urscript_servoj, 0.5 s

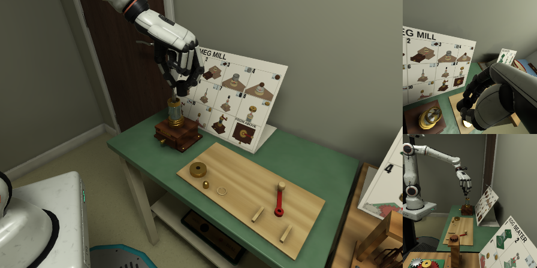R joints -36 -5 113 -59 70 60, 524 195 250, 1 -1 -100, 89 -45 2, 22, tips 22 45 176, 34 90 178, 8 87 177, -15 61 80, -31 59 72. Torso joints 453. Base. Camera 330 -362 513, 33 72 -61, 90 -43 -2
servoj([-0.6247, -0.0939, 1.9778, -1.0277, 1.2190, 1.0533])
rq_move(214)
set_thumb([0.022, 0.045, 0.176])
set_index([0.034, 0.090, 0.178])
set_middle([0.008, 0.087, 0.177])
set_ring([-0.015, 0.061, 0.080])
set_little([-0.031, 0.059, 0.072])
set_torso([0.453])
set_base([0.000, 0.000, 0.0000])

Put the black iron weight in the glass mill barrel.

servoj([-0.7303, -0.0301, 1.8917, -1.0298, 1.2813, 1.0641])
rq_move(242)
set_thumb([0.024, 0.068, 0.168])
set_index([0.032, 0.077, 0.174])
set_middle([0.009, 0.077, 0.173])
set_ring([-0.015, 0.061, 0.079])
set_little([-0.030, 0.059, 0.073])
